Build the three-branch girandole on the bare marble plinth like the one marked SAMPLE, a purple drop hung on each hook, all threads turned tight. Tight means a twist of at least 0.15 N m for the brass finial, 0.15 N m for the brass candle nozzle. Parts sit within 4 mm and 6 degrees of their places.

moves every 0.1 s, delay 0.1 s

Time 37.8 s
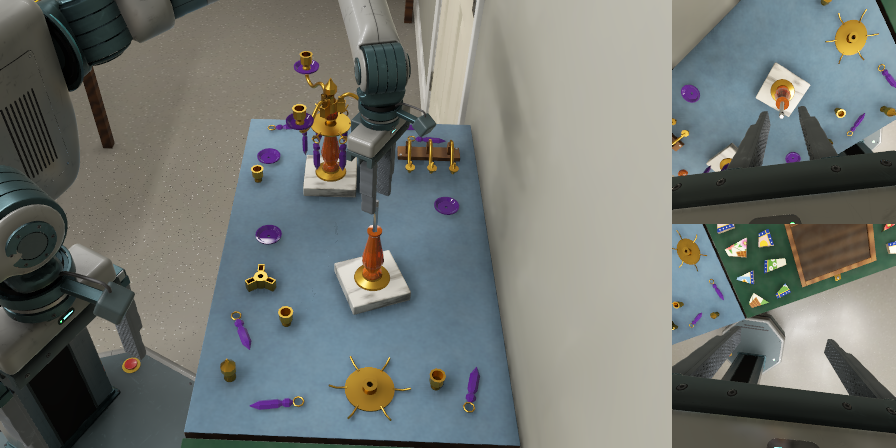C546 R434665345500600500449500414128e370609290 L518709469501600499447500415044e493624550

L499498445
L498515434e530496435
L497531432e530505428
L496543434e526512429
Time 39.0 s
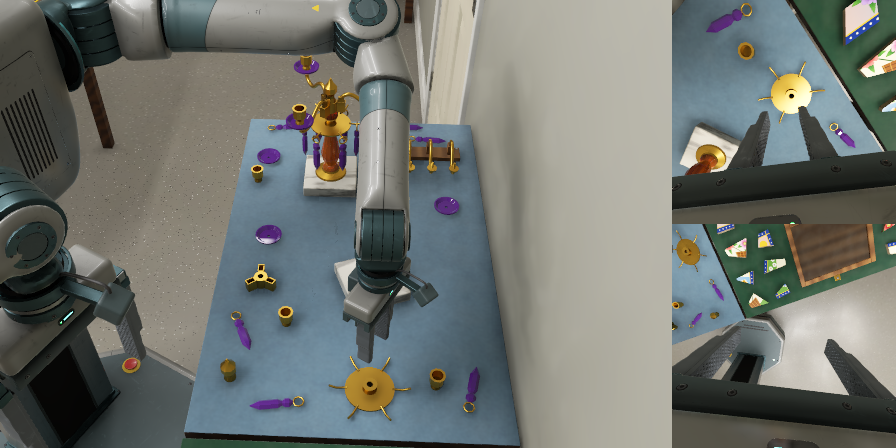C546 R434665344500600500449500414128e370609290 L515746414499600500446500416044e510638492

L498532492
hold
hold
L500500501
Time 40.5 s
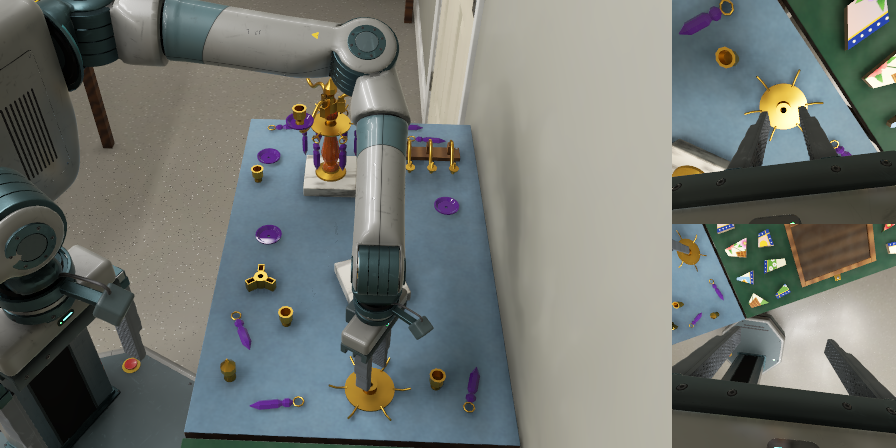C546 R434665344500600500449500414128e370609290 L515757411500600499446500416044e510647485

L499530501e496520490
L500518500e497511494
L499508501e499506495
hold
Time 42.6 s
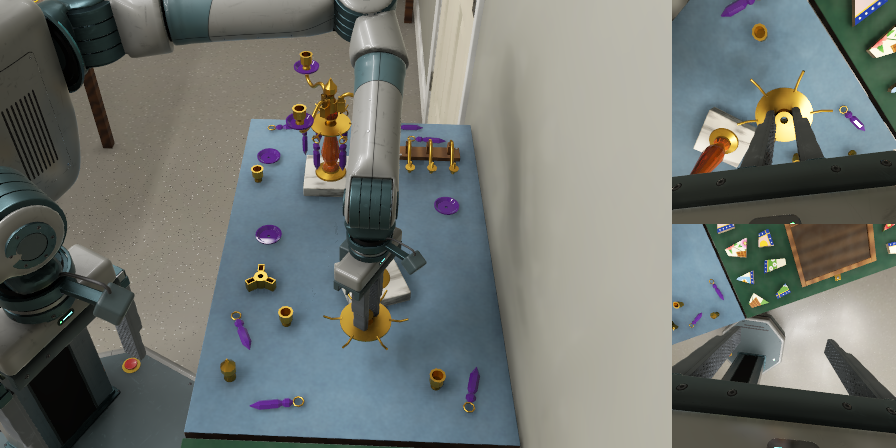C546 R434665344500600500449500414128e370609290 L512735428501600500444500417025e510633503

L496431549501524501500e484464557
L499434553501529501500e480468559
L502441558501531500500
L507448563501531500500
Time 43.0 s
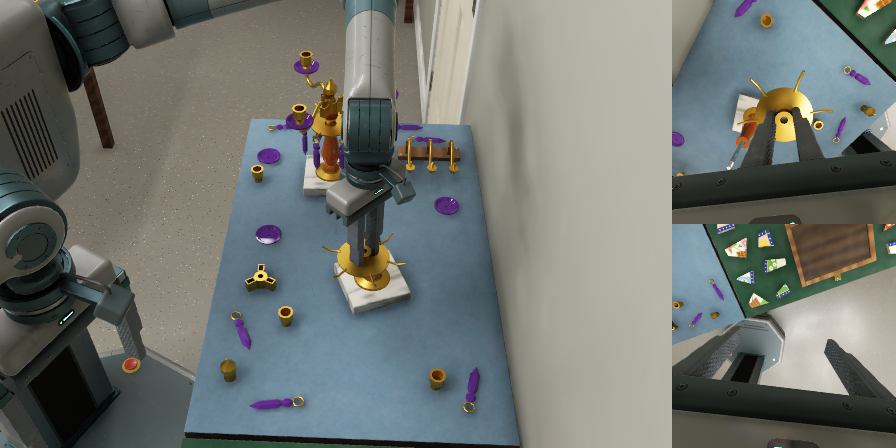C546 R434665344500600500449500414128e370609290 L512713444500600499424500435025e505621523

L511462564501528500500
L515478561501524500500
L514496549501519500500
L511510533501513500500e488509524
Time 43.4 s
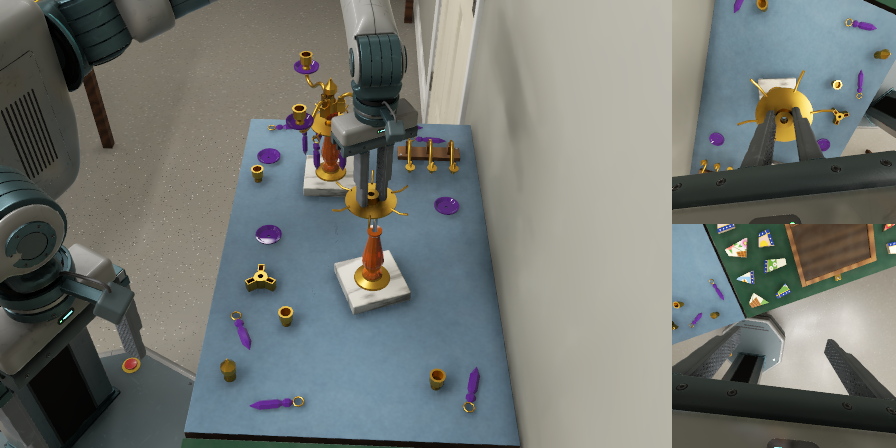C546 R434665345500600500449500414128e370609290 L516702464500600500408500461025e496619544

L506514518e496507508
L502510507500503500500e499502502
Le500501500
hold
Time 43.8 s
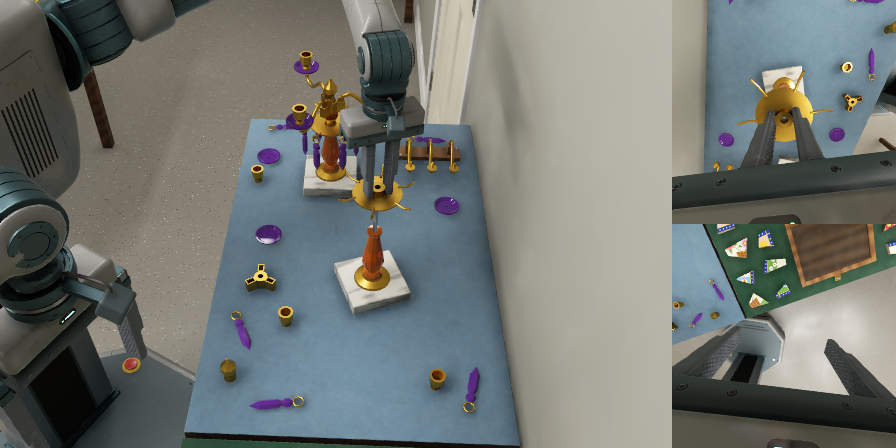C546 R434665344500600500449500414128e370609290 L518706470500600500405500469025e493622550

hold
hold
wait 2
L498498499
hold
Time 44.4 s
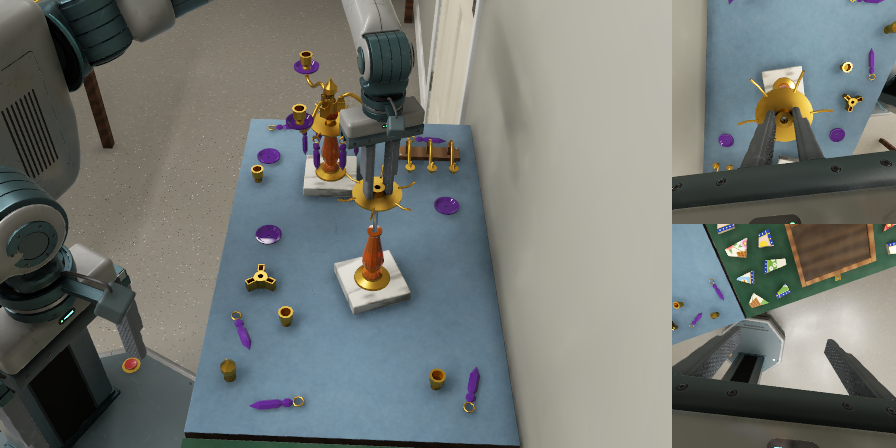C546 R434665345500600500449500414128e370609290 L518706471500600500405500469025e493622551

L498498499
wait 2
L498503499
L498507499501501500500
L498512499
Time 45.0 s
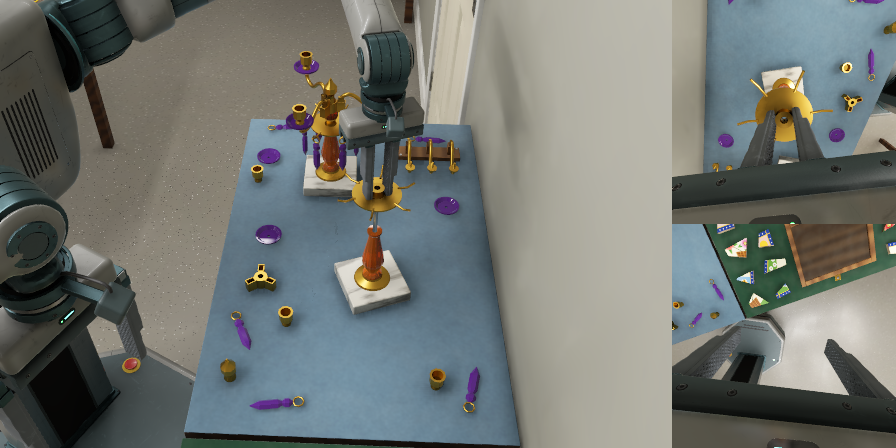C546 R434665345500600500449500414128e370609290 L518707470500600500405500469025e493622550

L498514499
L498522500
L498529500
L498538500
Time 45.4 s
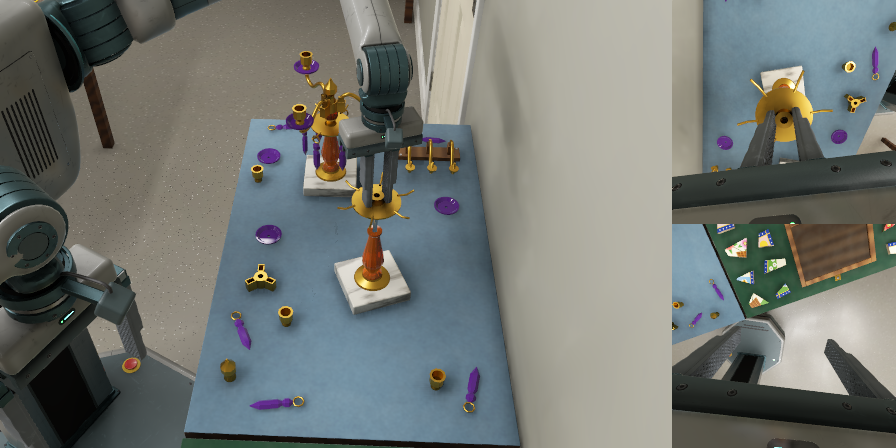C546 R434665345500600500449500414128e370609290 L518712470500600501405500470025e494624549

L498541500
L498535500e506513492
L498525500e505508493
L498513500e503503496
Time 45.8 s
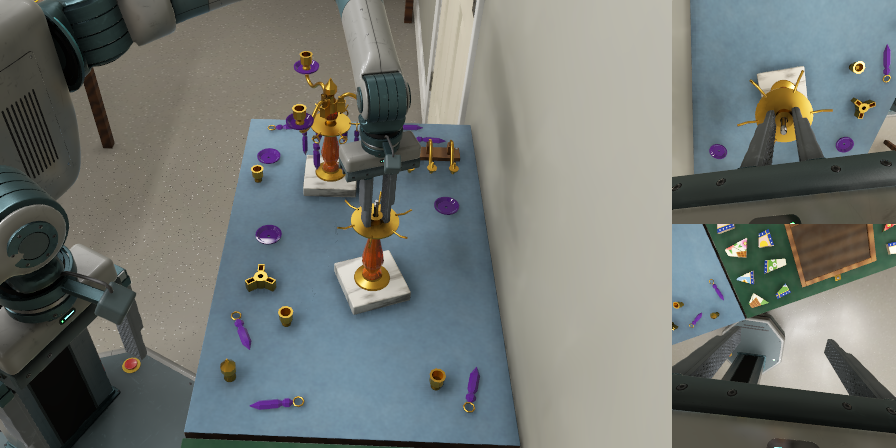C546 R434665345500600500449500414128e370609290 L518725470500600501405500470025e496629547

L498505500e502501497
hold
hold
hold
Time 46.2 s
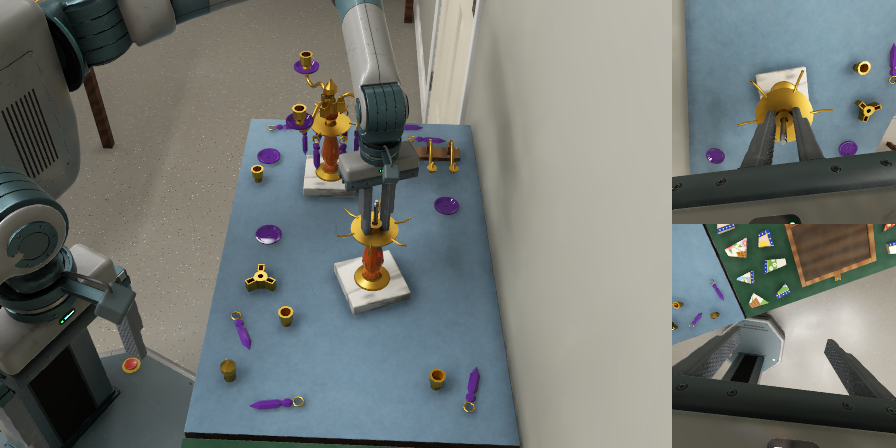C546 R434665345500600500449500414128e370609290 L518728470500600500405500470025e496630546

hold
L498499499500500500521
hold
hold
L499499500
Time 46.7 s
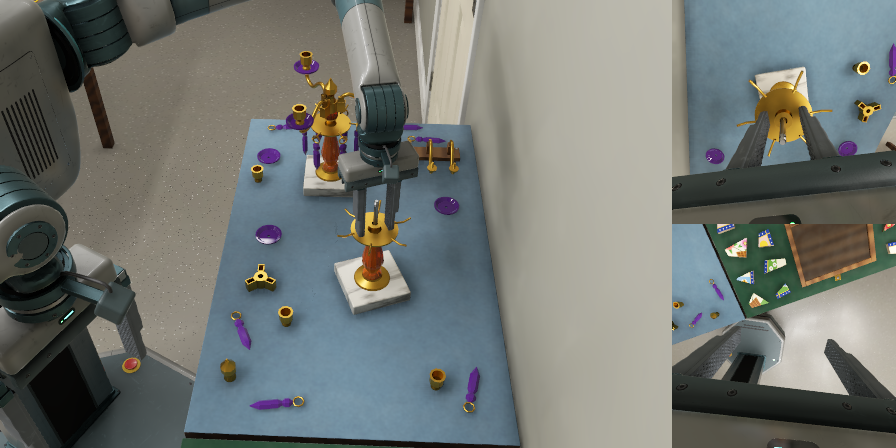C546 R434665345500600500449500414128e370609290 L518728470500600500405500470046e496630546

L499493501
L499483501
L499467500
L499451500
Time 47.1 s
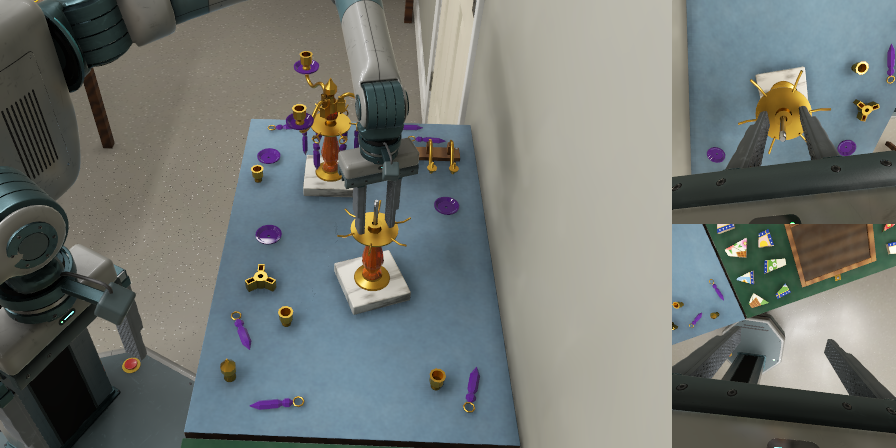C546 R434665344500600500449500414128e370609290 L518726470500600500405500470046e496629547

L498443503e492480510
L499441509e490480512
L499447523e483486523
L500452542e473495537
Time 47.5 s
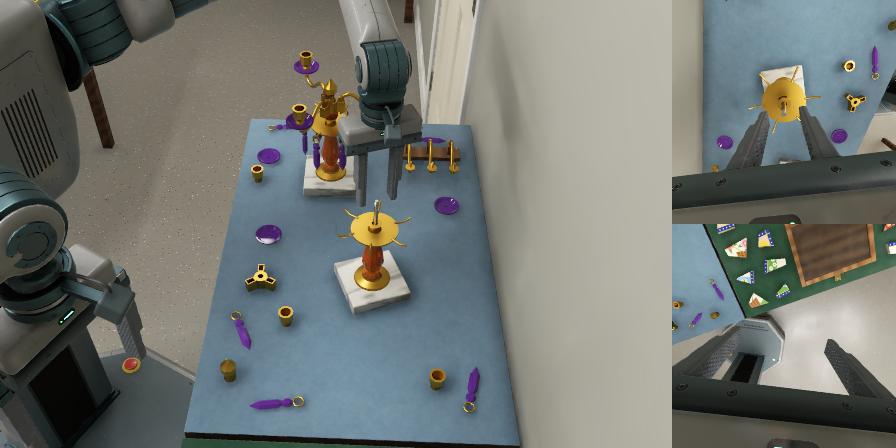C546 R434665344500600500449500414128e370609290 L518708472500600500405500470046e493624550

L499461560e464506547
L497469573e455516555
L494479581e450526555
L492486584e447531551
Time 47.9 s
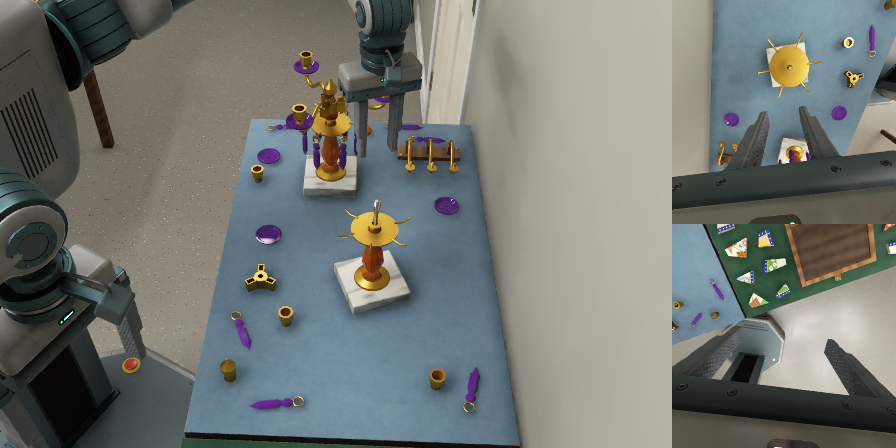C546 R434665345500600500449500414128e370609290 L518695491500600500405500470046e482624565

L490491584501499500500
L489495584
L489496584
L488497585
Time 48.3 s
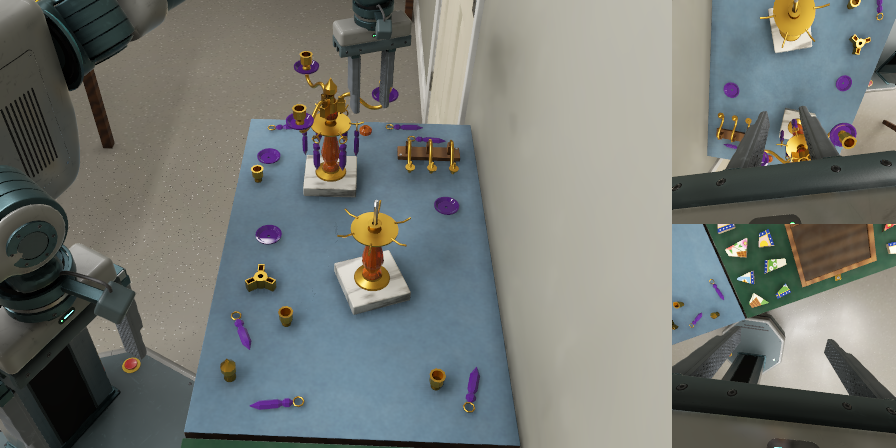C546 R434665345500600500449500414128e370609290 L515692518500600499405500470046e464636582

L489500585e449534524
L490507585501499500500e453524519
L494518581e455515517
L498531576
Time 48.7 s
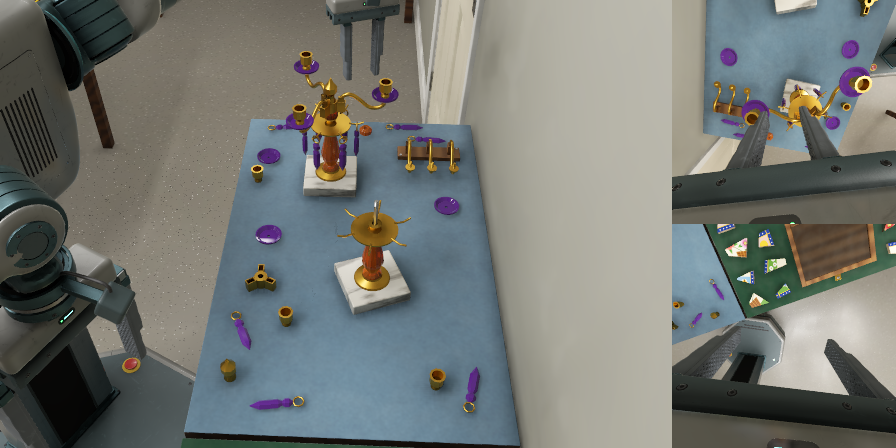C546 R434665345500600500449500414128e370609290 L513693546500600499405500469046e446647591

L502544570
L506555563
L508562557e487506503
L509567553502499499500e493506501
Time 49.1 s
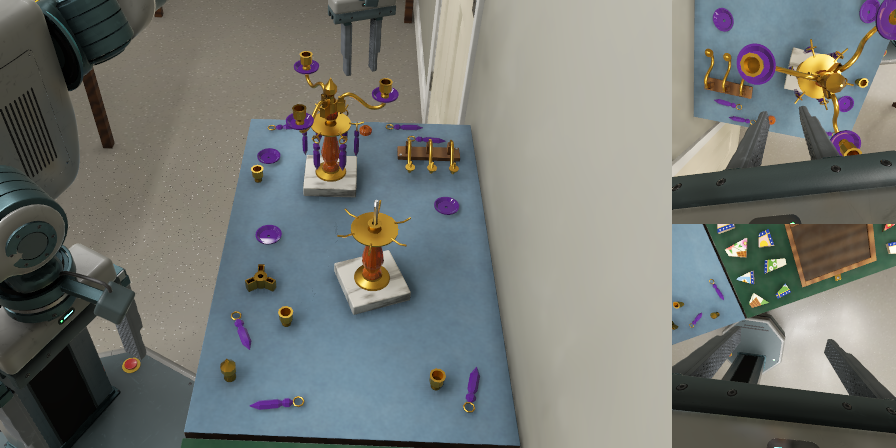C546 R434665345500600500449500414128e370609290 L514708568500600499405499469046e434650595

L509570549e501506499
L509572546e506503498
L509573543e515500496
L509573539501500499500e523499493
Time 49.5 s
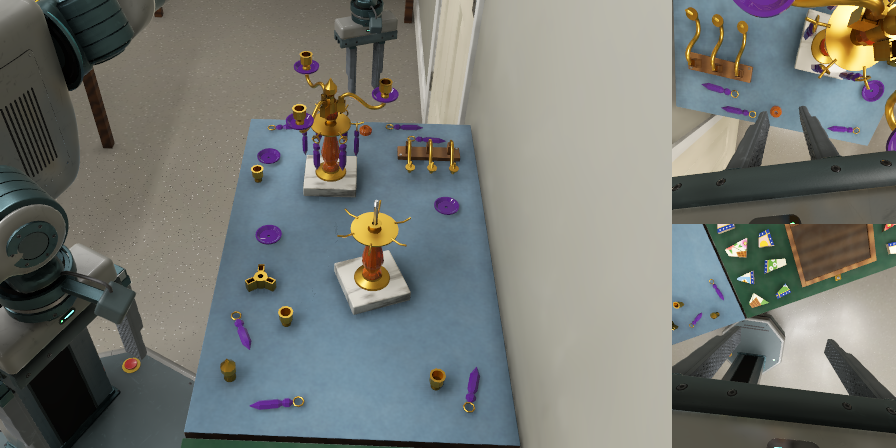C546 R434665345500600500449500414128e370609290 L517731584499600499405499468046e433652595

L508568531e530492491
L506560522e535485489
L503544514e531483490
L501524508e520488493
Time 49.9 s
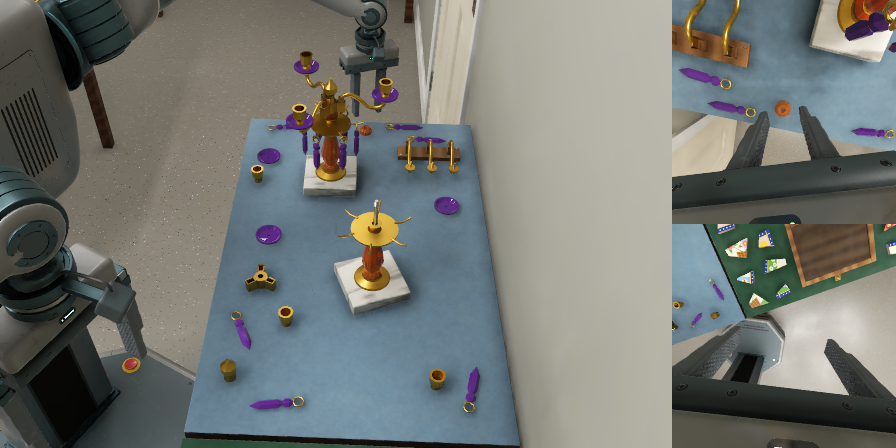C546 R434665345500600500449500414128e370610290 L520754593499600499405499468046e442650593

Le511493496
L499501501
hold
hold
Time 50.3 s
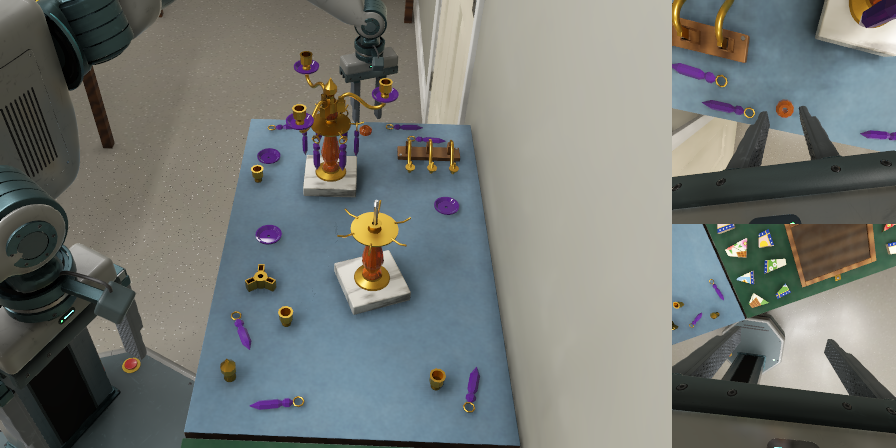C546 R434665345500600500449500414128e370609290 L520758594500600500405500468046e446647591

L498513499
L498526498e528489488
L498532499e536487484
L498527499e535489483
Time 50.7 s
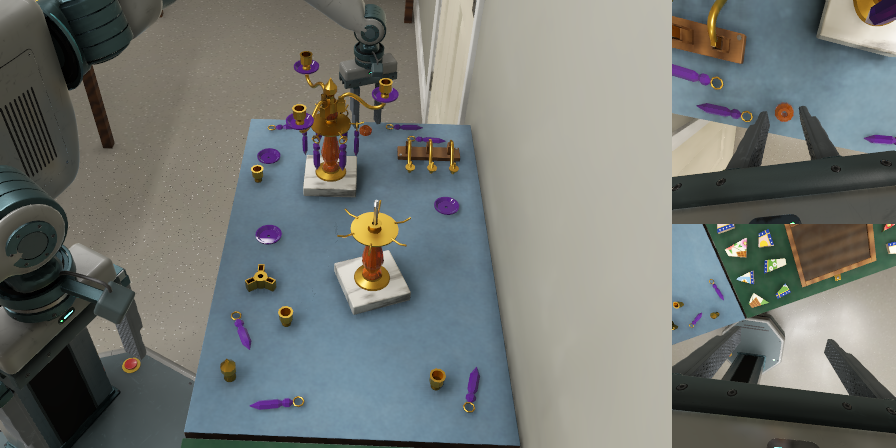C546 R434665345500600500449500414128e370609290 L520763594500600500405500468046e449646590

L498517500e523495488
Le512498493
L499501500
hold
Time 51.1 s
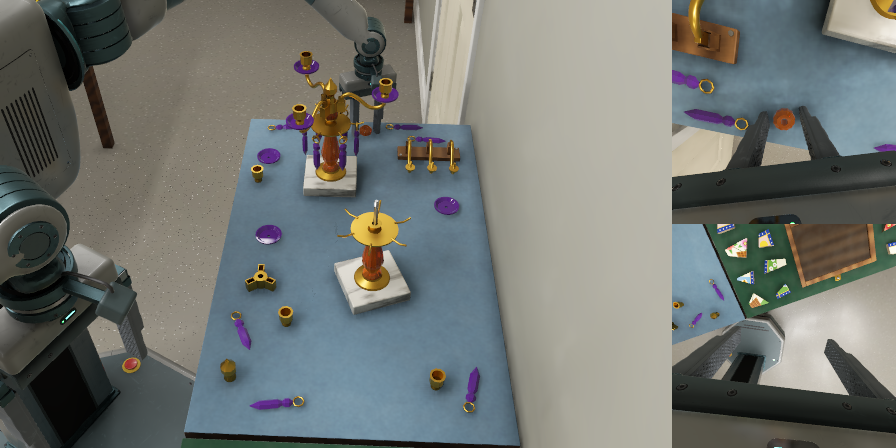C546 R434665345500600500449500414128e370609290 L520769594500600500405500468046e458643585

hold
hold
L499499499500500500477
hold
